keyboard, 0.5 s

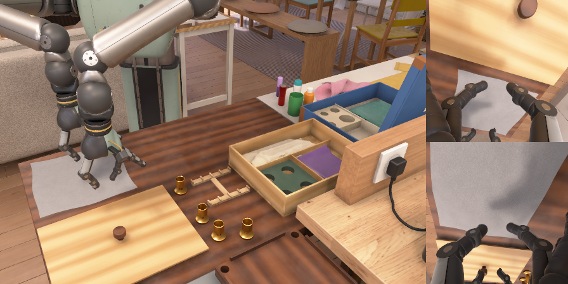R -355 608 870, 9 99 -8, 70 0 71, 30, tips 0 -25 145, 23 102 129, 0 23 146, -23 102 130. L -271 606 750, -7 100 2, -71 -4 -70, 30, tips 0 25 145, 23 -103 129, 0 -23 146, -23 -102 129. Base. Camera 1505, 0 55 84, 100 0 0

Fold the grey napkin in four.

R> a36 f11 w51 i2 e8 j2 L> a38 f12 w23 k1 e8 l2
